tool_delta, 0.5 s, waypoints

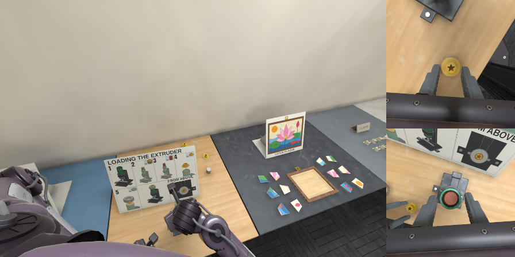R -57 632 164, -20 93 29, 81 -1 59, 46. L -157 773 46, 24 95 20, 65 0 -76, 35. Base. Head 14 45. Camera 822, 0 71 71, 100 0 0

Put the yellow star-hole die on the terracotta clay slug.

R509499456500500500500 L498502525501500499500 B500500500 E500501
